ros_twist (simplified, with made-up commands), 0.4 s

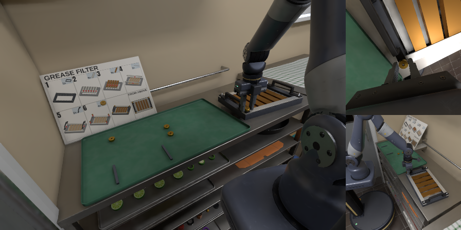R 460 -78 54, 0 0 -100, 1 -100 0, 29. Base. Camera -83 298 417, 85 -9 -52, -17 -98 -10

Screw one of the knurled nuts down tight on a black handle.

twist: {linear: {x: 0.001, y: -0.001, z: 0.001}, angular: {x: 0.00, y: 0.00, z: 2.09}}
gripper: {position: 0.029}
cmd_vel: {linear: {x: 0.000, y: 0.000}, angular: {z: 0.000}}
